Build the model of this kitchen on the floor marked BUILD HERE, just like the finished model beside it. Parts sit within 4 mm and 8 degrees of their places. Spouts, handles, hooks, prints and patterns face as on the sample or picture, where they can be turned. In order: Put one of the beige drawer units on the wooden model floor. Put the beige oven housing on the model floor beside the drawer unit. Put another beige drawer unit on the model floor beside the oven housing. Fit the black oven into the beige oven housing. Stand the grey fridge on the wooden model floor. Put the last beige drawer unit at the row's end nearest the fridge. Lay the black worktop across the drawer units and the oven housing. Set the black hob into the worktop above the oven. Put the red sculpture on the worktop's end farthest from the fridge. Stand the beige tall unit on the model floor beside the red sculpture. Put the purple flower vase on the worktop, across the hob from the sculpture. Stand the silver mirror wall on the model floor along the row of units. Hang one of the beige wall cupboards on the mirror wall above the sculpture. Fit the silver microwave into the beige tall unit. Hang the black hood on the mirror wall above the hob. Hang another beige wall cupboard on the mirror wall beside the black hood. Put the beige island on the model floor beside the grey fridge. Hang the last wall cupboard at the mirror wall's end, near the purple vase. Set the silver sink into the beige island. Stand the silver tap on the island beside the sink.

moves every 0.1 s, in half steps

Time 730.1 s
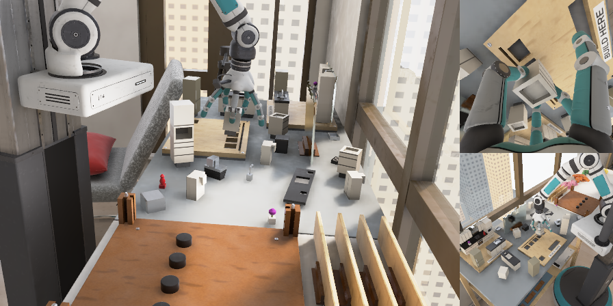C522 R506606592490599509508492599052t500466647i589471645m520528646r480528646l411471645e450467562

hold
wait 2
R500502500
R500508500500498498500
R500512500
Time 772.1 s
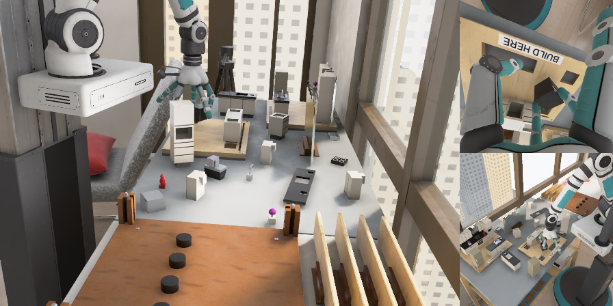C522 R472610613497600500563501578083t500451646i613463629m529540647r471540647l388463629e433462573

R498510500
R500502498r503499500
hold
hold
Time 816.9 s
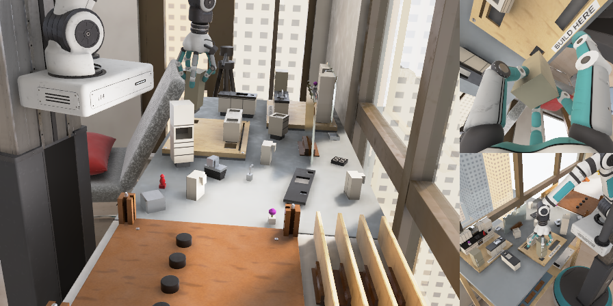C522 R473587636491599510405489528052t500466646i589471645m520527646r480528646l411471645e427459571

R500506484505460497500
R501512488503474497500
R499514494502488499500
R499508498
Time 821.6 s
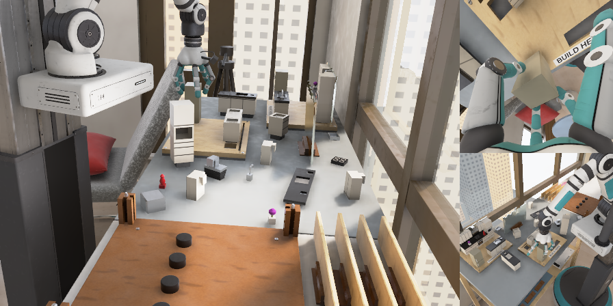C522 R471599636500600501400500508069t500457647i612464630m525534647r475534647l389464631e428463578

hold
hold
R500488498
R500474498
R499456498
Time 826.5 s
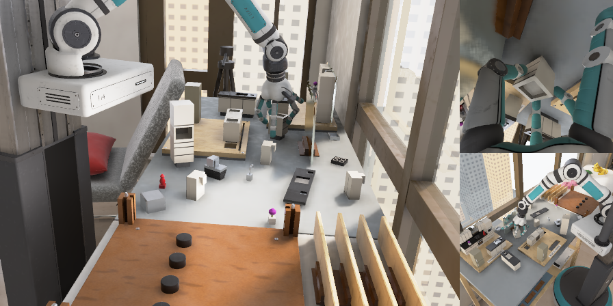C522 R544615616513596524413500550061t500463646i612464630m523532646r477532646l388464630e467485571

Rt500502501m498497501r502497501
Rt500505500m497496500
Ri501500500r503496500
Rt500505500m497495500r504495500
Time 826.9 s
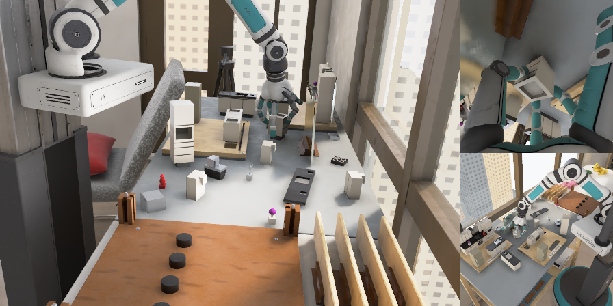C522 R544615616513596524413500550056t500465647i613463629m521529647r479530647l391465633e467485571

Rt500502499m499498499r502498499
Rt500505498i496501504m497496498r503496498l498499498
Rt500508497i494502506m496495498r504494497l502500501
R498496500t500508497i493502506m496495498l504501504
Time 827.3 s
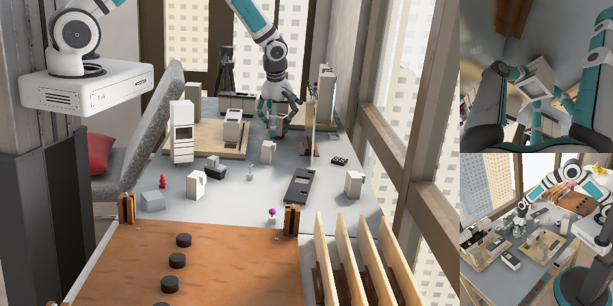C522 R544615616513596524413500550053t500466646i611464631m520528646r480528647l392465634e467485571

R498488500t500508497i493502506r503494498l505502504
R498478500i494502505m497495498l504502503
R496474499i494502505l504501503
R496476499r503493498l505502503
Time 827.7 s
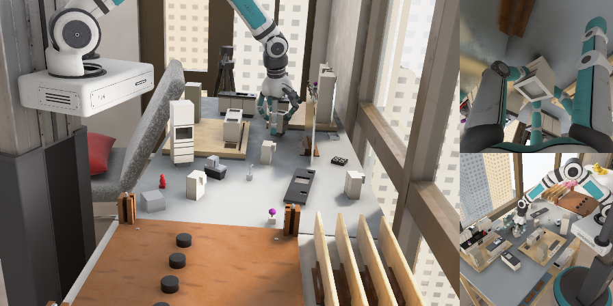C522 R544612616513596524413500550052t500466646i604466637m520528646r480528647l398467638e465483571

R498484500
hold
Ri499500501m498494498l504501502
Rl505501503
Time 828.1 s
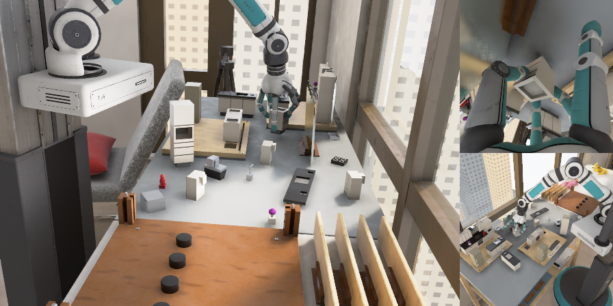C522 R544610616513596524413500550052t500466646i601467639m520528646r480528647l403469641e465483570

R496496499
R497492503500506500500l504501502
R497488512500512502500
R494480523499524506500
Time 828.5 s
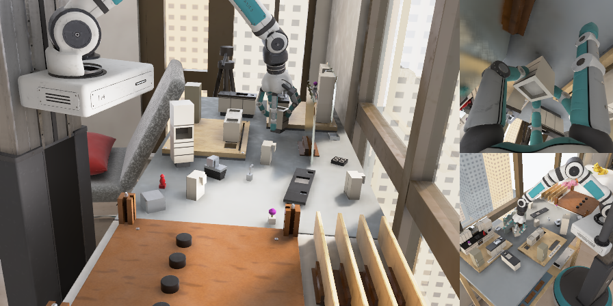C522 R544609617514596523415499553052t500466646i599468641m520528646r480528647l408470644e464482571

R491472535496536509500r502494498l502501501
R491462543496546509500
R491458545495552511500
R489456543493556511500
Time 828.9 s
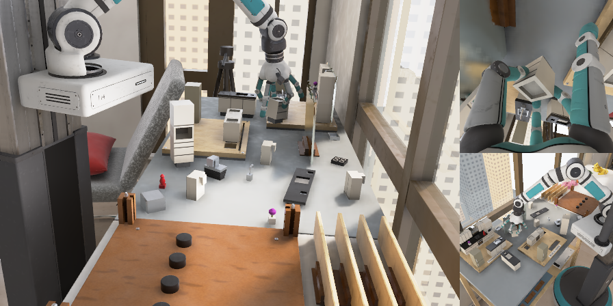C522 R543602626513598516437496578052t500466646i599468641m520528646r480528647l410471645e461482576

R486458540494556509500
R485458537494556507500
R484458533495556505500
R480462530495556505500
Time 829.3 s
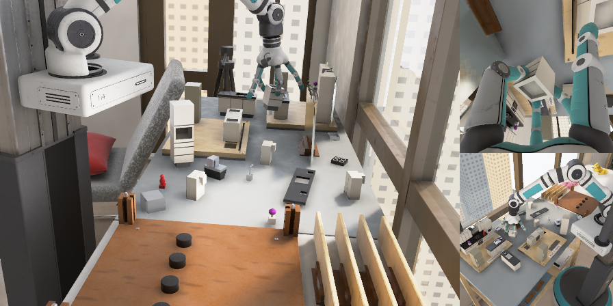C522 R540594634512599506475497597052t500466646i599468641m520528646r480528647l410471645e458481581

R479464528495556503500
R478470523494558501500
R475474519494558501500
R473480516494556501500
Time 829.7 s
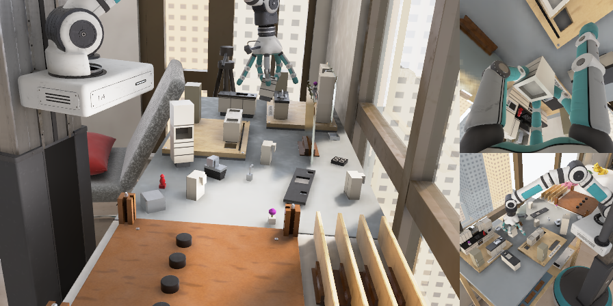C522 R536588639511599496518502598052t500466646i599468641m520528646r480528647l410471645e455481584

R472486512494556499500
R471492509493556496500
R470494505493556494500
R467498500493556494500
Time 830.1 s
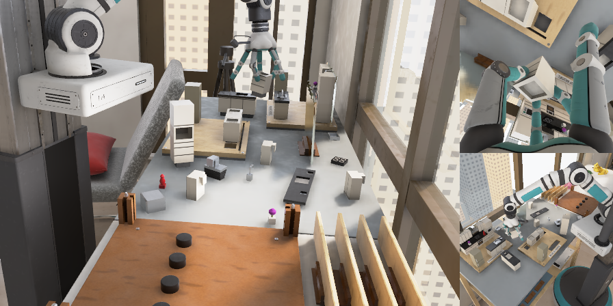C522 R530586641510599487557505582052t500466646i599468641m520528646r480528647l410471645e453482588

R466498496493556494500
R464500495492556492500t500508497r501493498l501500500
R463500493492554490500
R460500486493554488500
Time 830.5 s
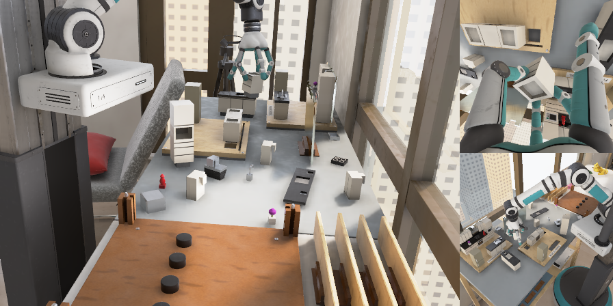C522 R523586640508597478585505552052t500466646i599468641m520528646r479528647l411471645e451481590

R459500484493554488500
R457502481491556485500
R456506477491554485500m499494499
R460512478493548486500
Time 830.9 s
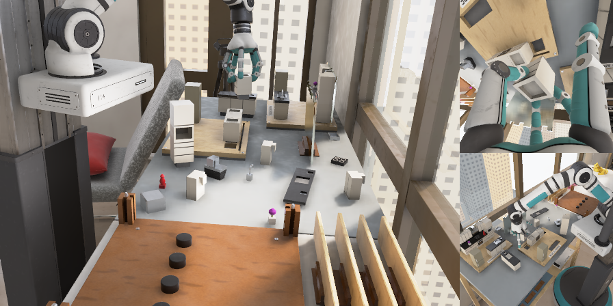C522 R514587636507595468599497513052t500466646i599468641m520528646r479528647l411471645e447479590

R466518477493540488500
R477532484496524493500
R487546493499510496500
R497552497
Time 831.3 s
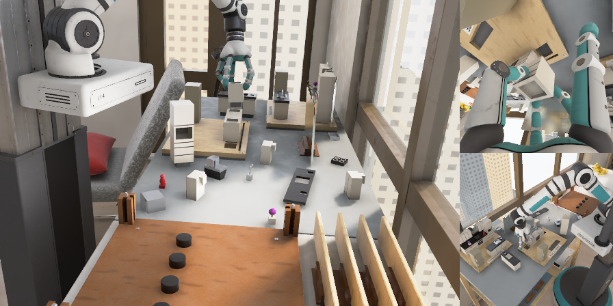C522 R509594633507593464599490493052t500466646i599468641m520527647r479528647l411471645e447480592

R499550498
R499538498500500500500
R498526500
R498512500
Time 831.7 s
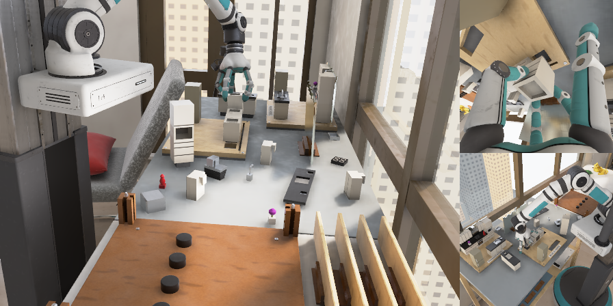C522 R509604633507593464599490493052t500466646i599468641m520527647r479528647l411471645e449484595

hold
hold
hold
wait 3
R499510498
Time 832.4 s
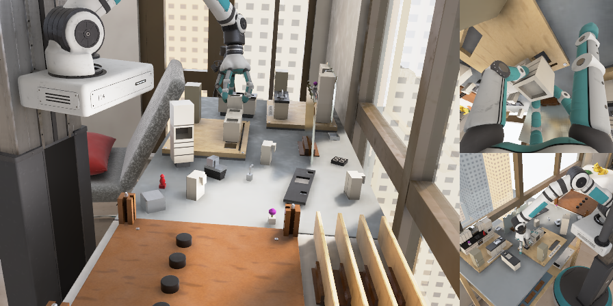C522 R509604633507593464599490493052t500466646i599468641m520527647r479528647l411471645e449484595

R499522496502500499500
R498520493
R498510491
R498508493
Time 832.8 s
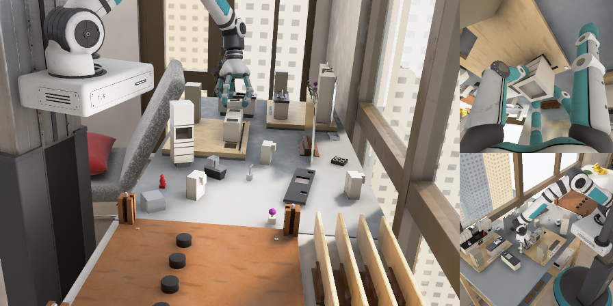C522 R509608632507593465599490493052t500466646i599468641m520527647r479528647l411471645e450486595

R499506498
R496504499
R496500501
R496500501501500502500
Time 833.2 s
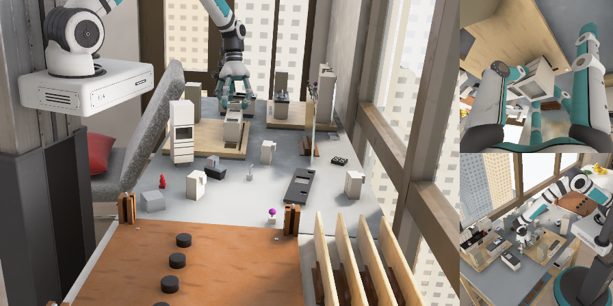C522 R509610632507593465599490493052t500466646i599468641m520527647r479528647l411471645e451486596

R498500500505500505500
R501500494508500508500
R504500491510500509500
R506502491510500509500m500493498r502494498
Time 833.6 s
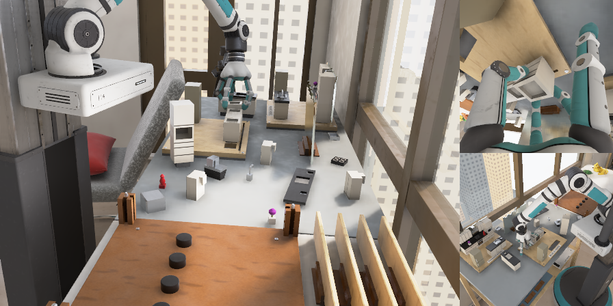C522 R509610632502595470600495493052t500466646i599468641m520527647r479528647l411471645e452486594

R504504493510500509500
R501504494
R501506496
R498508500
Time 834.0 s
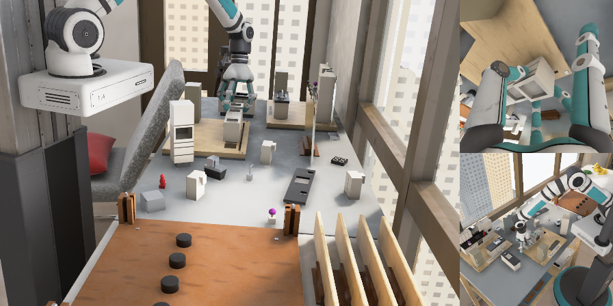C522 R510612631498597474600500493052t500466646i599468641m521527646r480528646l411471645e454486592

R498506500
R498502500
R499500498
hold
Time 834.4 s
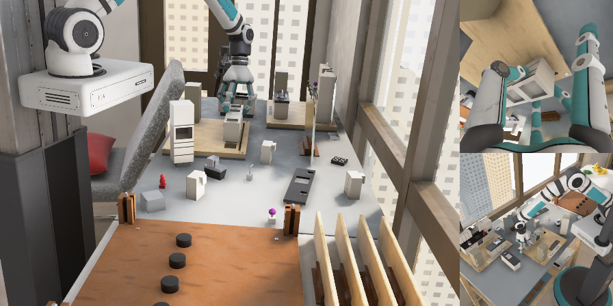C522 R510613631498597474600500493052t500466646i599468641m521527646r480528646l411471645e454487593

hold
Rt500507498i501500499m499496499r501495499
R498500500t500502500i501500500m500499500r500498500
Rt500499500m501500500r500501500
Rm501501500r500501500
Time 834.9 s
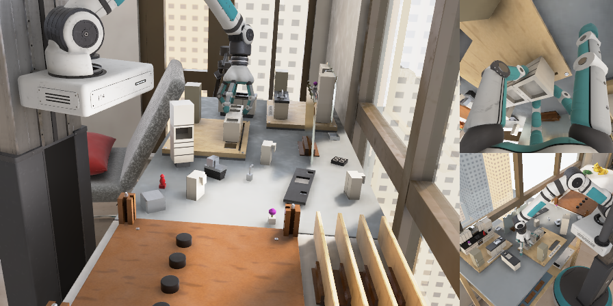C522 R510613631498597474600500493054t500464647i598468641m521528647r480529647l411471645e454487593

Rt500499500r499501500
Ri499500501m501501500r499501500
Rt500497500i500500501m502503500r498502500
Rt500493500i504498497m504506500r496505500l492498496
Ri507498494l485495491
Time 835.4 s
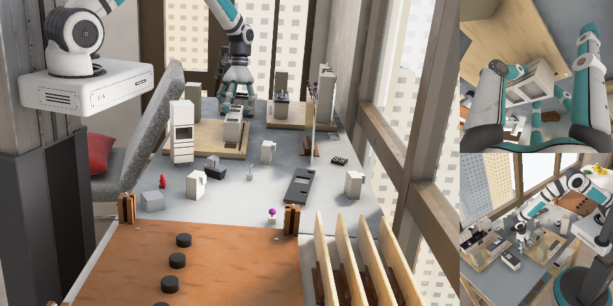C522 R510614631498597474600500493060t500461647i599468641m523530647r478531647l410471645e454487593

Rt500496500i509497493l484495490
Ri507498494l485495490
Ri511496490r499501500l490497492
Ri508497493l493498494
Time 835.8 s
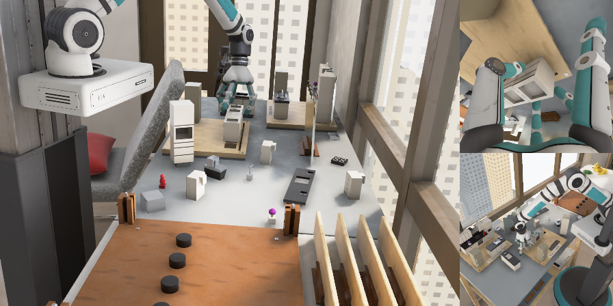C522 R510614631498597474600500493069t500457647i605466636m525534647r475534647l392465633e454487593

Ri509497492l496499496
Ri506499495
Ri503499497
Ri501500499
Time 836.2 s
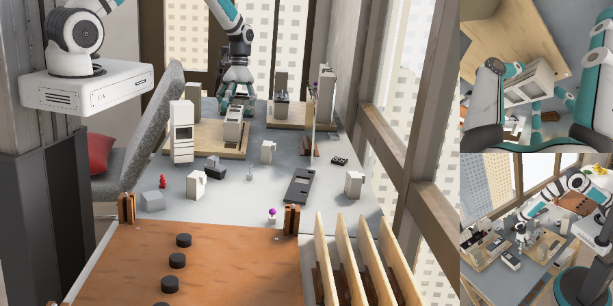C522 R510614631498597474600500493069t500457647i612464630m525534647r475535647l388464630e454487593

R497496497
R497486497
R499476498i502499498l499500500
R503458488502502500500
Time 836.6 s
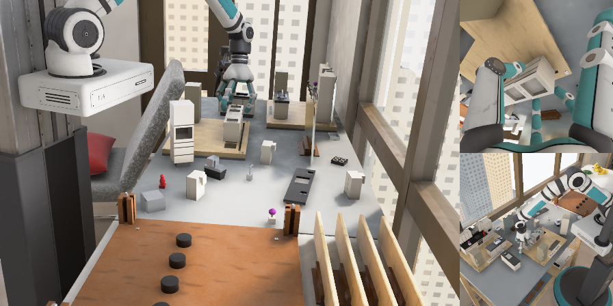C522 R510611631499597474600499493069t500457647i611464631m525534647r475535647l387464629e453486592

R509448473504504499500t500499500m500501500r499501500
R519458441507506498500t500495500i501500499m502504500r497504500
R529476415511508499500
R535488401513510497500
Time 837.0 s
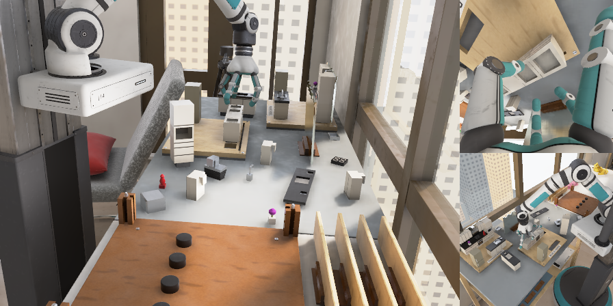C522 R514603619498598479599499488076t500454647i612464630m527537647r473537647l387464629e452478583

R537490402513510497500m501502500
R535492401511510497500i502499498m501501500
R535492401511510497500
R535494401513510499500
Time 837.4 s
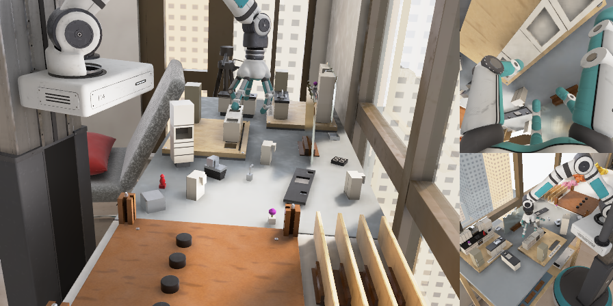C522 R522602598500599489598498481079t500452647i612463630m528538647r472538647l387464629e454472570

R535496401513510499500i501500499
R535500401511510499500
R532502403509508498500
R534506403507506498500
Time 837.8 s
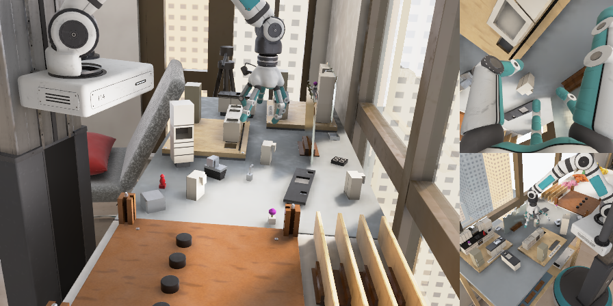C522 R530602577500600498596500474079t500452647i613463629m528538647r472538647l387464629e456471558

R534508403504504499500
R534510403
R534512405
R534514405
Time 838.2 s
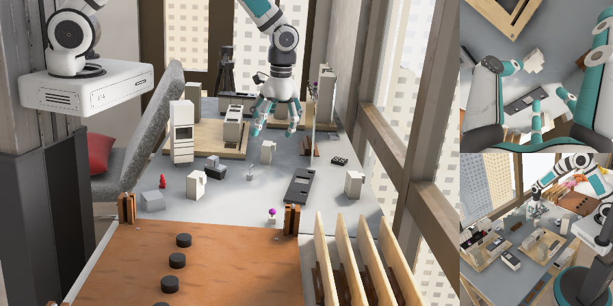C522 R538605556500600500596500472079t500452647i613463629m528538647r472539647l387464629e462474549

R534518405
R534520405
R534522405
R533526407
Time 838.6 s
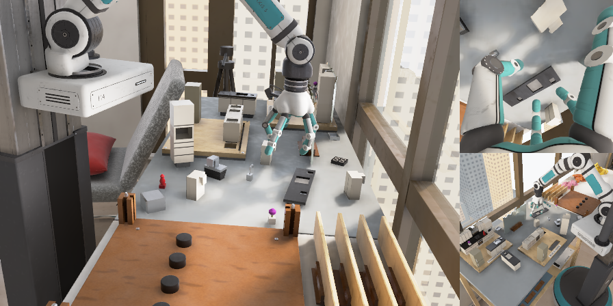C522 R546609536500600500596500472079t500452647i613463629m528538647r472539647l387464629e468480540

R530532413
R524538428
R517542447
R509536473
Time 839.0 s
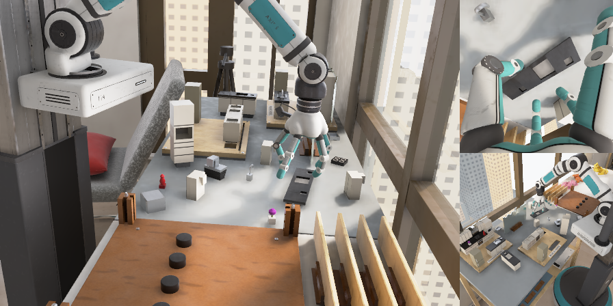C522 R552618520499600500596501472079t500452647i613463629m528538647r472539647l387464629e474489532

R500526492
R496512499
hold
hold
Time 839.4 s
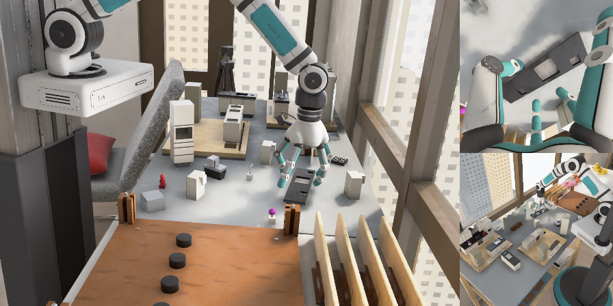C522 R552622519500600500596500472079t500452647i613463629m528538647r472539647l387464629e476492532

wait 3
R498502500
R498510500
R499520498
R499526498t500502500m499498500r501498500
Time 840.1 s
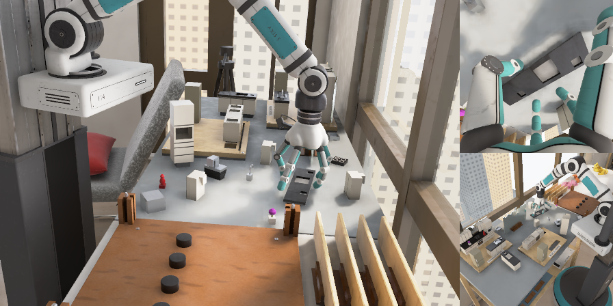C522 R552624519500600500596500472079t500452647i613463629m528538647r472539647l387464629e477493531

R499524498t500506500m497496500r503496500
R499514498t500504499i498501502m498497499r502497499l501500501
R498506500t500501500i499500500m499499500r501499500l500499500
Rt500501500m499499500r501499500
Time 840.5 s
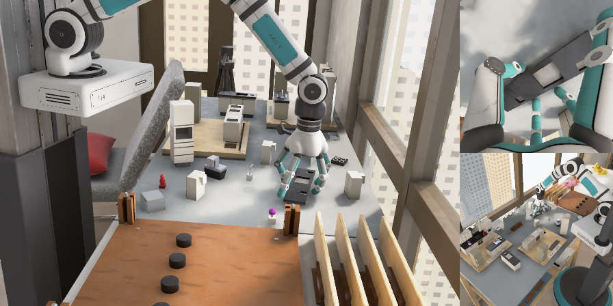C522 R552628518500600500596500472071t500456646i612464630m526535646r474535646l387464629e478496531

Rt500504500i498500501m498498500r502497500l501500501
Rt500501500i502499499m499499500r501499500l500501500
Rt500504500m498497500r502497500l500500499
Rt500505500m497496500r503496500l499500499
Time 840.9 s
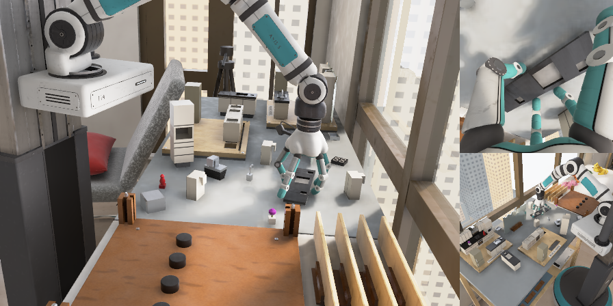C522 R552628519500600500596500472068t500458647i613463629m525534647r475534647l389464631e478496531

hold
Rt500501500m500499500r501499500
Rt500503499i497501503m498498499r502497499l499500499
R499496498i495502504l501500501
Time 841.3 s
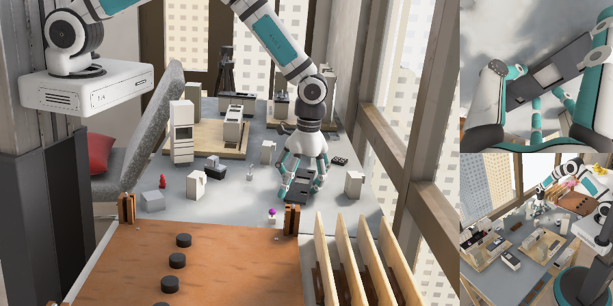C522 R552628519500600500596500472060t500463646i612463630m522531646r478531647l390464632e478496531

R498488500t500504499i495502505m498497499l502501502
R498478500i496502504l502501502
R496474499i495502504
R497474497i498501502l502500501
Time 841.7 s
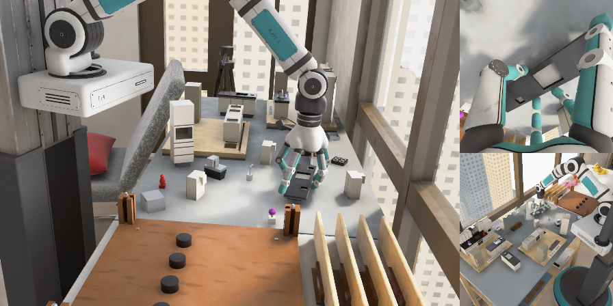C522 R552624519500600500596500472059t500463646i606466635m522531646r478531646l392465634e477494531

R499484498
R498494500i499500501l501500501
Ri500499500l503501502
hold
